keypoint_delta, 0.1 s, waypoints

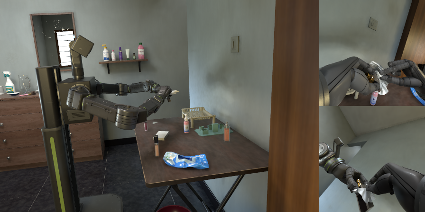R 31 254 1473, 38 34 86, 27 -93 25, 0, tips 13 34 105, 14 45 106, 5 36 58, -8 35 51, -18 34 46. L 36 271 1497, 18 47 -87, -96 28 -4, 14, tips 11 -24 104, 20 -50 105, 6 -51 105, -9 -36 47, -18 -35 43. Base. Camera 1252, -1 22 98, 100 6 0

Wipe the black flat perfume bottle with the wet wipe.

R504510487502502498502502498t500507498i501492498m500500500r500499500l500500500 L500500499514493500488501499t503482494i498508497m499510495r500501500l501501501 B500500500
